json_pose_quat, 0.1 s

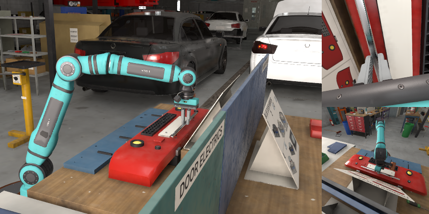R 761 311 99, 0 0 -100, -100 -8 0, 13. Camera 1330 -1112 619, -43 86 -28, 89 45 2
{"arm": {"position": [0.761, 0.311, 0.099], "rotation": [0.001, 0.736, -0.677, -0.001], "gripper": 0.013}}

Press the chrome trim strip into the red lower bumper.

{"arm": {"position": [0.762, 0.312, 0.096], "rotation": [0.000, 0.736, -0.677, -0.001], "gripper": 0.000}}
